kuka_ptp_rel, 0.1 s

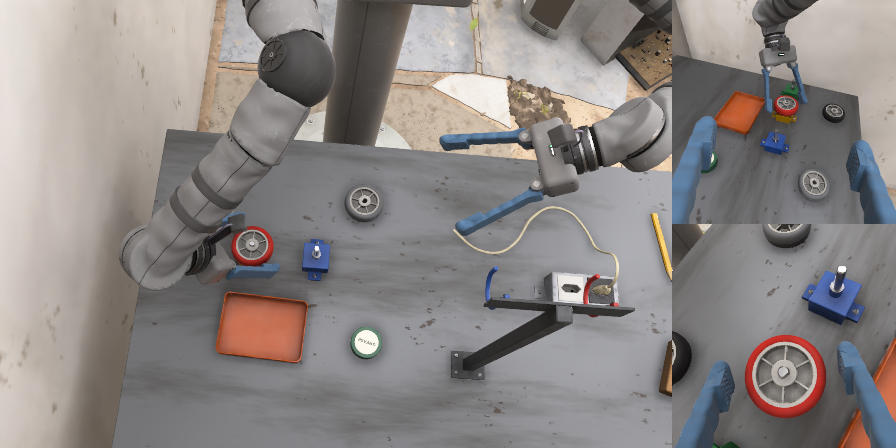R joints 98 -20 132 79 -70 -111 40, 501 -211 61, -36 49 -79, 81 59 -1, 99. L joints 58 62 -52 120 -80 61 -57, 471 99 298, 13 -88 -46, -99 -12 -4, 124. Camera 855 -126 1130, -35 5 -93, -2 100 7

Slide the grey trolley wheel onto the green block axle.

R: PTP_REL {A1 2.18, A2 0.01, A3 -0.08, A4 1.63, A5 0.01, A6 -0.91, A7 1.09}
L: PTP_REL {A1 0.22, A2 -0.44, A3 -2.25, A4 2.25, A5 -5.12, A6 -0.89, A7 5.31}
L: GRIP(119.0)
